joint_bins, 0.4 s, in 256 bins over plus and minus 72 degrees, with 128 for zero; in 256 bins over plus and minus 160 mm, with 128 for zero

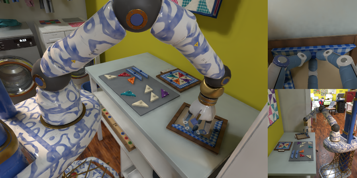R joints 77 46 28 91 -26 50 -93, 330 -433 36, -1 1 -100, 58 81 0, 8, tips 0 -11 146, 13 10 146, -7 6 147. Torso joints 505. Base. Camera -168 -445 520, 70 43 -57, 55 -83 4

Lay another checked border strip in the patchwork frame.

128 128 128 128 128 128 128 22 128 124 129 137 135 131 120 132 131 128 128 128 128
